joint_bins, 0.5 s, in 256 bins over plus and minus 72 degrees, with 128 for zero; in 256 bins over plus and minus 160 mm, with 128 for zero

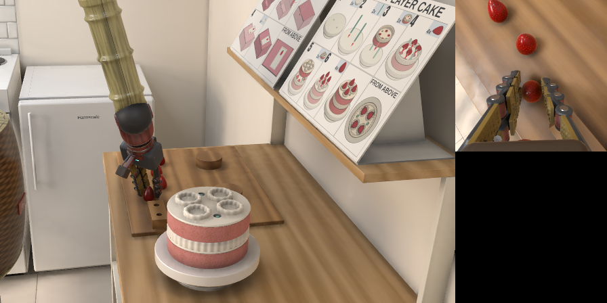R joints -8 12 71 82 82 27 -133, 478 189 925, 10 47 -88, 89 -44 -13, 30. Torso joints 422. Base. Camera 551 -1205 1611, 8 92 -38, 100 -7 4

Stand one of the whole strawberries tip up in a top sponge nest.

136 115 113 147 114 129 147 52 128 128 128 128
